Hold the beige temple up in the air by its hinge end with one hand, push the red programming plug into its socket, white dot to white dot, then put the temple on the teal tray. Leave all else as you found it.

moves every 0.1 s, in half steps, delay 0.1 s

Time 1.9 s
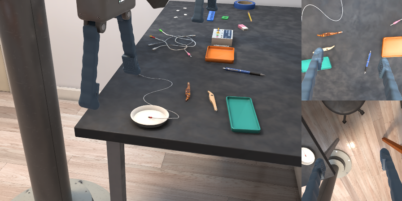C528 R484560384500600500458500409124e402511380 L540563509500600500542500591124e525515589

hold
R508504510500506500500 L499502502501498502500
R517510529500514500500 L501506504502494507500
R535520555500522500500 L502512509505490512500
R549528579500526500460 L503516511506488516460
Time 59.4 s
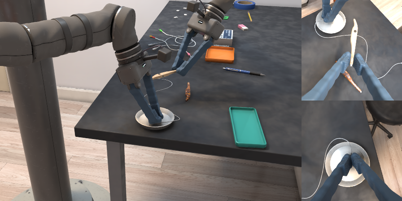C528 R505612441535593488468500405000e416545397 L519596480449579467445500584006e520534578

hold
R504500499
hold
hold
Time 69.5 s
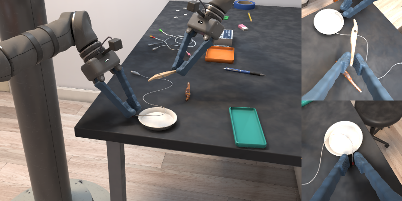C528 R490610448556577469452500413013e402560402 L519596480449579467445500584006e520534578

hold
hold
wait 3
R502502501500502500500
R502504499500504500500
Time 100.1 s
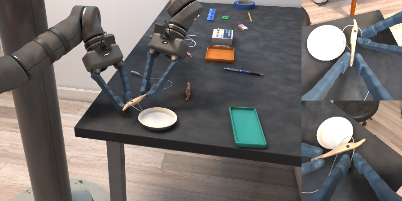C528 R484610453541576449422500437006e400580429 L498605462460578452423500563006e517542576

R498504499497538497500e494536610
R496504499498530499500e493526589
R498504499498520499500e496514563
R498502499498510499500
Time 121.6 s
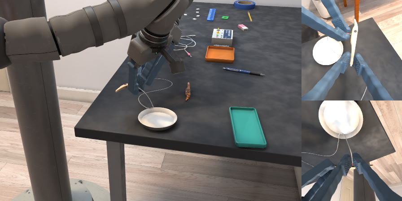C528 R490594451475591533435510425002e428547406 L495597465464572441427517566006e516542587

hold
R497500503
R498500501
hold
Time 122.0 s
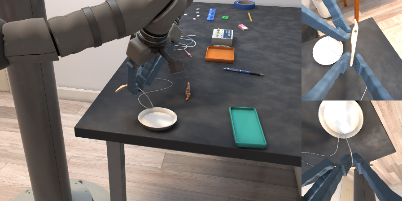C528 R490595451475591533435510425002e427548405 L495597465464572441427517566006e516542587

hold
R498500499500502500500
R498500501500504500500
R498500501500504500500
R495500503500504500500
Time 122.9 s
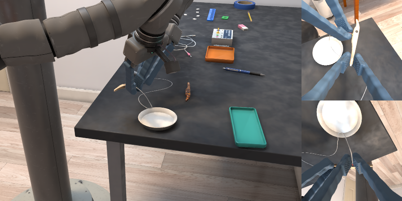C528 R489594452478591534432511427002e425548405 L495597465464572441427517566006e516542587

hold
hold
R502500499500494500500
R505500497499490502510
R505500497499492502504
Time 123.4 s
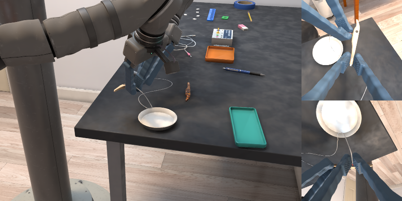C528 R489595452477591534432510427002e425548405 L495597465464572441427517566006e516542587

hold
hold
hold
hold
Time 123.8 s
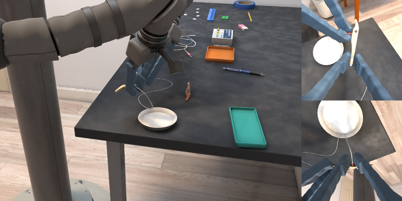C528 R490595451475591533435510425010e427547405 L495597465464572441426517565006e516542587

hold
R502500499
R505500497
R505500497
R503500497
hold
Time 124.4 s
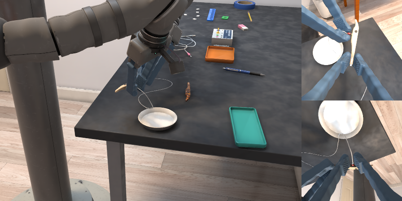C528 R490595451475591533435510425010e427547405 L495597465464572441426517565006e516542587

hold
hold
R500500500500500500490
hold
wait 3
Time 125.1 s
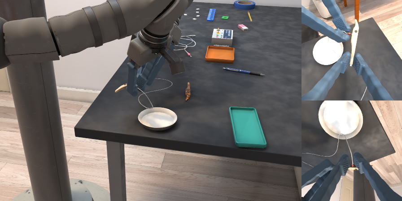C528 R490595451475591533435510425006e427547405 L495597465464572441426517565006e516542587

hold
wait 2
R500500500503500503500
R497502503509502506500
R493504504512504509500e501506504
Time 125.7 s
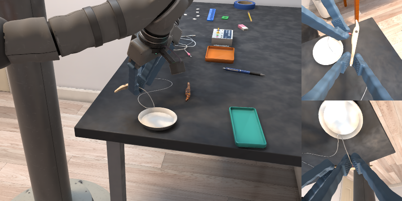C528 R490595451475591534435510425000e427547405 L495597465464572441427517566006e516542587

R490504506512506509500e497508503
R490504506508506508500
R490502506505506505500
R492502506503506503500
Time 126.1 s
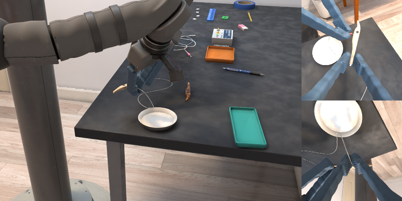C528 R489595451471587541432511428000e427548406 L495597465464572441427517566006e516542587

R495502505
hold
hold
hold
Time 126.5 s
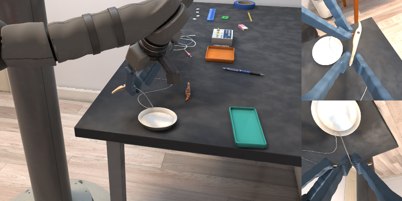C528 R488595452471586542430511430000e426548405 L495597465464572441427517566006e516542587

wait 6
R498502499
R498504499500502500500
R499506498500504500500
R499506498500506500500
hold
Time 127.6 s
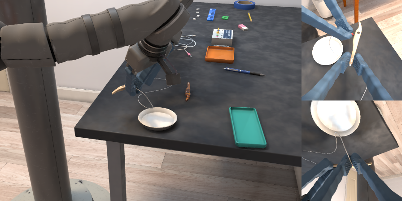C528 R488596452472586543429512430000e426549405 L495597465464572441427517566006e516542587

R500504500
R500504500
hold
hold
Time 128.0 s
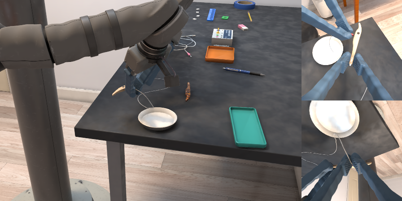C528 R488596451472586543428511432000e425549405 L495597465464572441427517566006e516542587

hold
R499500502503500503500 L502500499495500497500
R499502502507500506500 L502500499490500491500
R499502502510500509500 L502500499485500488500
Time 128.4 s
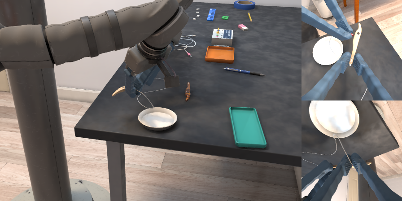C528 R488596451472585544428511432000e425549405 L495597465464572441427518566006e516542587

R500502500512500509500 L501500498481500485500
R500502500514500510500 L501500498479500484500
R499504502513500512500 L501502498479500484500
R499504502512498509500 L502502499481500485500
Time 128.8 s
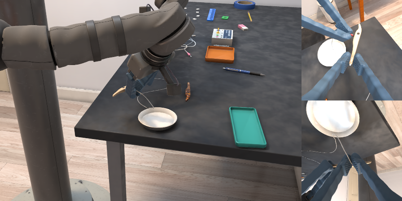C528 R488597451467580550427512433000e427548406 L495597465470568433429531564006e513545592

R499502502510498509500 L502500499485500488500
hold
hold
L501500498498500499500
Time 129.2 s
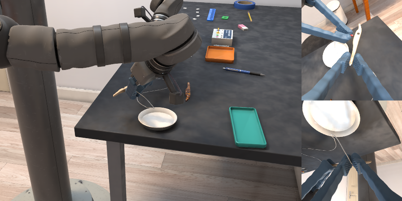C528 R488597452462575555427513433000e430547407 L495597465475564427433543560006e510548596

hold
hold
hold
L500500500
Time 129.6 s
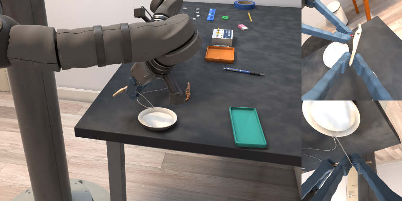C528 R488597452462575555427513433000e430547407 L495597465475563427433544560006e510548596

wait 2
R498502501
hold
R497504503500502500500
R497502503
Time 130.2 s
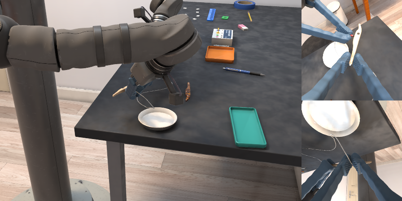C528 R488597452462575555427513433000e430547407 L495597465475563427433543560006e510548596

R495502503
R495502503
R497502503
hold
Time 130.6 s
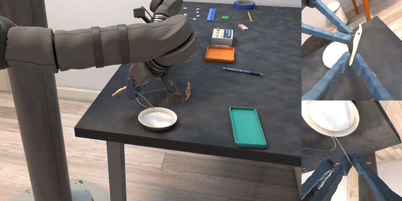C528 R488598452463575555426513434000e429548407 L495597465475563427433543560006e510548596

hold
hold
R497500503500502500500
hold
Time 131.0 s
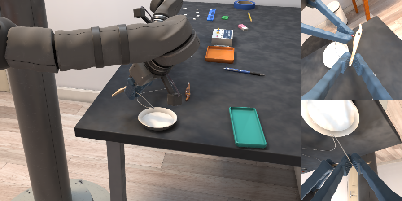C528 R488598452463575555426513434000e429548407 L495597465475563427433543560006e510548596

R495502505502502499500
R495502505502502499500
R495502505500504500500
R497502505500504500500e491512502
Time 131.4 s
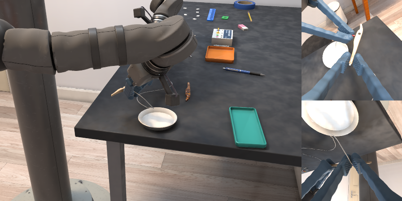C528 R487598452464574557425514435000e427549407 L495597465475563427433543561006e510548596

hold
R497502503
hold
hold
hold
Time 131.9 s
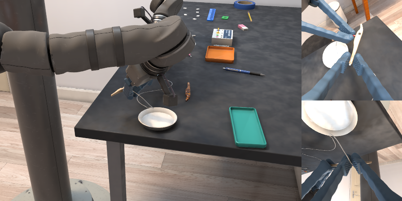C528 R487598453465574557424514436000e426550407 L495597465475563427433543561007e510548596

R502500501500498500500
R502500499500496500510
hold
hold
R500500500
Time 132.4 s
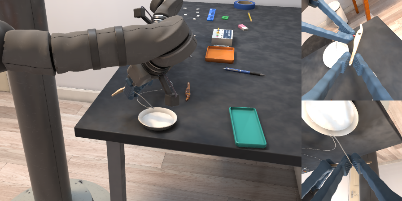C528 R487598452464574557425514435000e427549407 L495597465475563427433543560007e510548596

hold
hold
R502498501498500499500
R507486489495500497500
R512468478490502491500
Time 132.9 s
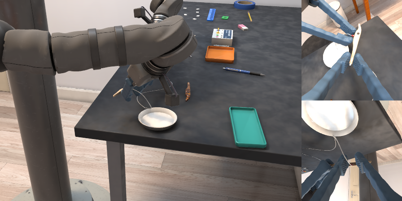C528 R487598452464575556425513435016e427549407 L495597465475563427433544560006e510548596

R508444463485504486500
R496426451481504485500 L502500499502498501500
R471430438481504485500e449460441 L519498493506490502500
R446444430481502485500e425470439 L541494486509482505500
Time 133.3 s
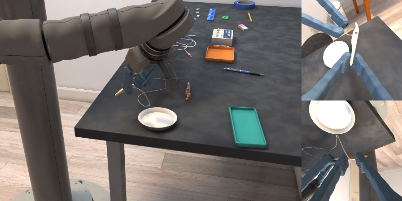C528 R488589447471581550425513435016e425544401 L495597465476563426432543560006e510548596

R429464423482502483500e406482442 L570492477512474509500
R421474423481502485500e397482446 L592490473515470512500
R421482425481504485500e393484453 L605492470515468512500
R423486430483504485500e396484462 L610494469515466512500
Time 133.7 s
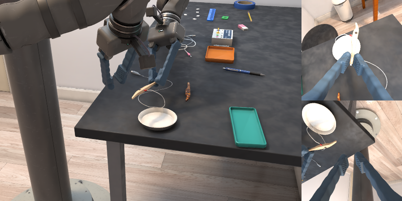C528 R477581434481590540425514435016e409539391 L506596461482567428423536552006e513546591

R439490442485502488500 L613498470515466512500
R457492458488502491500 L615500471515466514500
R477496477 L615502473513466514500
R490498491497500497500 L612504474512464516500
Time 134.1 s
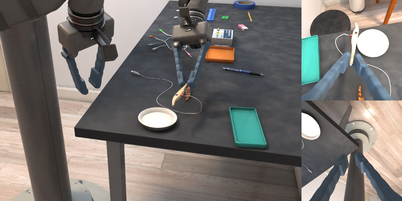C528 R466579423490595531425514435016e393537385 L526595455490573432411524538006e517542581

L612508474512464516500
R500500500 L612510474510466515500
L609516473510466515500
L597526476508466517500
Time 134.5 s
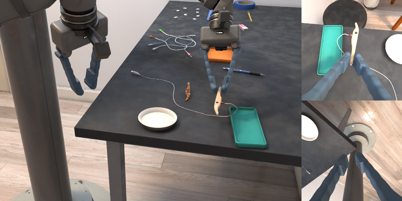C528 R464578422492595530425514435016e391536384 L547596450496577437403511520006e518538569

L566534484507470514500
L535538493506476510500
L511526499503484505500
L502514501
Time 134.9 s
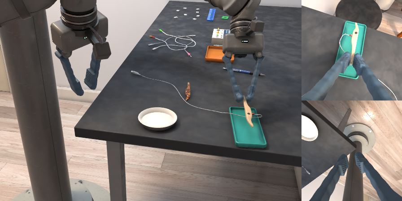C528 R464578422491595530425513435016e391536384 L560601447500580440400501502006e517537557

hold
L500502500
hold
hold
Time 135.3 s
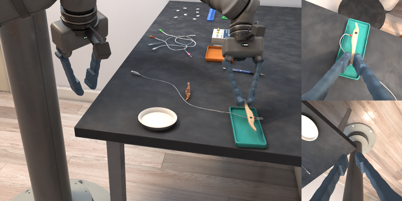C528 R464578422491595530425514435016e391536384 L560603447501580440400500499006e517538557

L498504499
L498510499500502500500
L498518499500504500500
L499524498500504500500
L499526498500504500500
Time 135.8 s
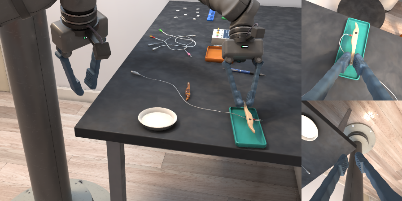C528 R464578422491595530425514435016e391536384 L560605447500580440400500500006e516538556

L497526497500504500500
L498520499
L498514499500502500500
L500508500
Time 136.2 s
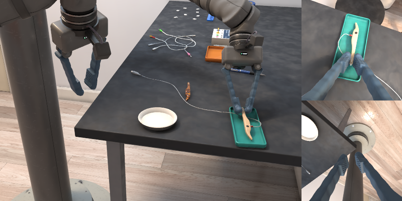C528 R464578422491595530425514435016e391536384 L559609447499580440400500502006e514540553

hold
hold
hold
L500500500502500501511
hold
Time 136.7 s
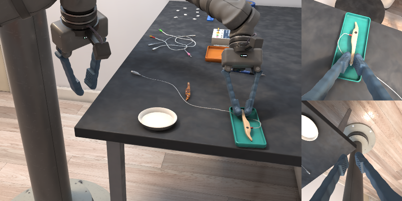C528 R464578422491595530425514435016e391536384 L559610447498580440400500503006e514541553

L500500500
hold
L500490500
L500472500
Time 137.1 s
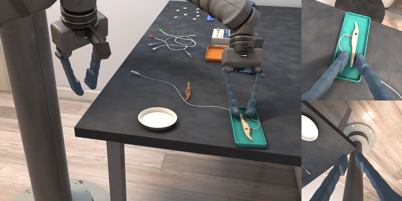C528 R464578422491595530425514435016e391536384 L559610447498581441400500503017e514541553

L500448506500500500523
L500426516
L502410525
L501406533
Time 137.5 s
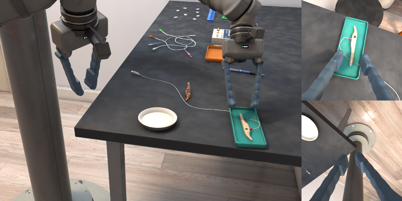C528 R464578422491595530425514435016e391536384 L559603448498581441400500503040e517538556

L500418531500502500500
L500438525e517468536
L500462516e511476522
hold
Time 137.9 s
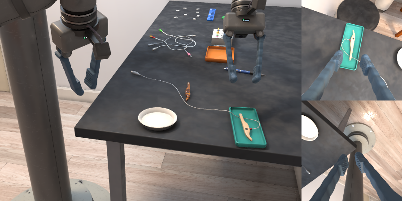C528 R464578422492595530425514435016e391536384 L560588453499581441400501503040e521531565

hold
hold
hold
hold
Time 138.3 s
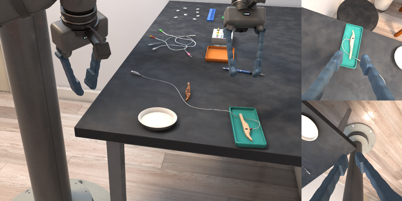C528 R464578422491595530425514435016e391536384 L560585454498581441400500503040e521530566

hold
hold
hold
hold
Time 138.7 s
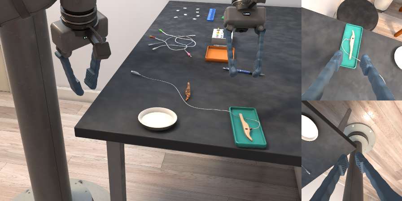C528 R464578422491595530425514435016e391536384 L560585454498581441400500503040e521530566

hold
hold
hold
hold
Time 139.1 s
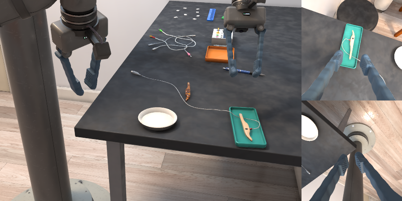C528 R464578422491595530425514435016e391536384 L560585454498581441400500503040e521530566

done
